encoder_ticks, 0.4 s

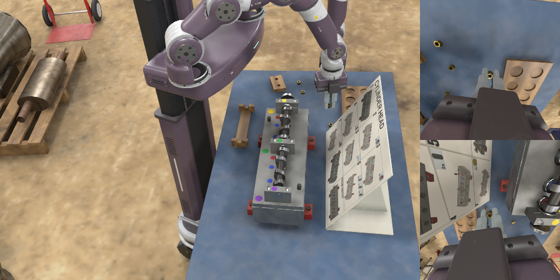R joints -38 50 20 82 1 28 94, 407 85 172, -1 1 -100, -83 -55 0, 12. L joints 30 47 48 84 -12 1 85, 327 346 59, 0 0 -100, 97 23 0, 12. Torso joints 892. Base. Camera 768 -1077 1196, -43 58 -69, 86 50 -12
1616,2614,2278,2984,2060,2362,3113,12,2393,2584,2597,3004,1914,2055,3013,12,892,0,0,2048

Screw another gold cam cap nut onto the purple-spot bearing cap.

1733,2642,2233,2911,2049,2451,2617,0,2332,2496,2629,3055,1946,2060,3043,0,892,0,0,2048
